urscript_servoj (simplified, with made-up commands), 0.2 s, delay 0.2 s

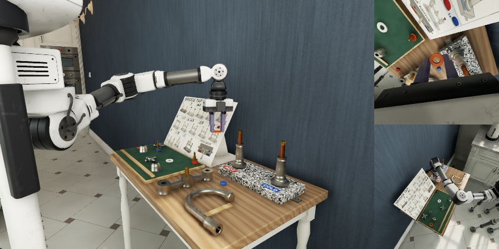R joints -23 104 86 82 76 97 75, 781 -187 169, -1 0 -100, 71 -71 -1, 31. Torso joints 536. Base. Camera -14 -577 372, 81 55 -20, 56 -83 -1
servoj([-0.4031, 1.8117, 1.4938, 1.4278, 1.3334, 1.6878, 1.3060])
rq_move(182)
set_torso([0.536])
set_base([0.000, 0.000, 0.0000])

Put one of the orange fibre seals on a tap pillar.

servoj([-0.1673, 1.8722, 1.4923, 1.1977, 1.3072, 1.7556, 1.2875])
rq_move(255)
